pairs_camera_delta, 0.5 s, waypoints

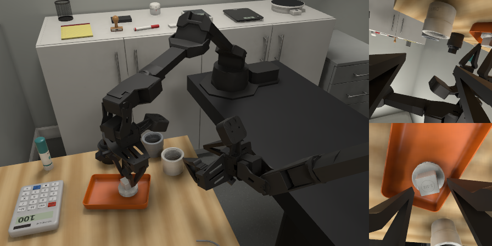R -133 129 744, 2 82 58, -61 -45 65, 46. L 29 71 724, -65 -19 73, -73 39 -55, 66. Camera 573, 0 -82 -57

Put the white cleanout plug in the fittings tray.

R: position x=+8 y=-64 z=-27 rotation rx=-0.6 ry=-0.3 rz=+0.4 grip=-1 | L: position x=+0 y=+0 z=+0
